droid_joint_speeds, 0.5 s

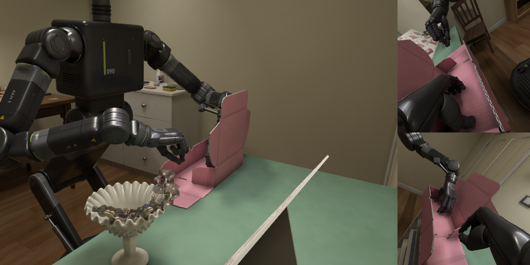R joints 11 40 -20 117 73 -48 -33, 417 -113 873, 25 39 -88, 47 75 47, 0, tips 14 42 123, 18 54 126, 7 44 68, -10 41 60, -22 40 55. L joints 39 37 -50 99 73 -67 -39, 422 99 797, 0 0 -100, -17 99 0, 66, tips 15 -7 124, 21 -87 125, 4 -87 125, -12 -88 121, -28 -89 109. Torso joints 297. Base. Camera 884 -808 1209, -48 83 -29, 86 51 3

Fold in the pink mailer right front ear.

[-0.86, 0.07, 0.31, 0.42, -0.26, 0.40, 0.02, 1.00, 0.000, 0.000, 0.000, 0.000, 0.000, 0.000, 0.000, 0.000, 0.000, 0.000, 0.000, 0.000, 0.000, 0.000, 0.000, 0.00, 0.00, 0.00, 0.00, 0.00, 0.00, 0.00, 0.27, 0.000, 0.000, 0.000, 0.000, 0.000, 0.000, 0.000, 0.000, 0.000, 0.000, 0.000, 0.000, 0.000, 0.000, 0.000, 0.000, 0.000, 0.000, 0.000]
